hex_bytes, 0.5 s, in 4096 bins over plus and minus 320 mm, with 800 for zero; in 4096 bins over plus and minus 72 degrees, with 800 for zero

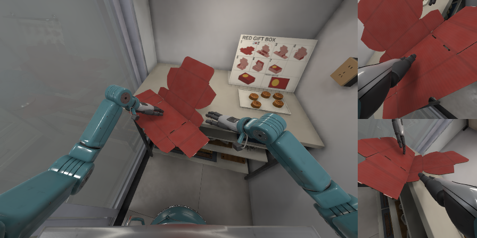R 188 466 302, -4 100 9, -44 -10 89, 30, tips 57 104 74, 27 143 97, 5 153 102. L -160 486 381, -11 98 -14, -62 -18 -77, 27, tips 55 -104 75, 27 -143 97, 4 -148 108. Base. Head 0 50. Camera 1303, 0 77 64, 100 0 0

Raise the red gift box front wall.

B237C481278A7F3860B1E7F78057FE8008008008008008007976756299097DF92EB358008008008008008008027CB7C4800800800800800
